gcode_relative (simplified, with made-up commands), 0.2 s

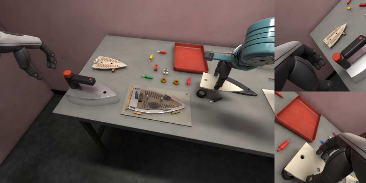R 504 -327 875, -3 -4 -100, 84 -55 -1, 55, tips 15 12 125, 24 82 126, 6 81 126. L 546 244 937, 0 0 -100, -94 35 0, 38, tips 15 -20 125, 24 -73 126, 7 -74 126. Base. Camera 213 -8 1204, 63 -7 -77, -10 -99 0

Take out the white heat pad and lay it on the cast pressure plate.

T1 G91 G1 X5.3 Y-45.8 Z-9.6 A-0.8 B0.4 C-3.3 S39.9
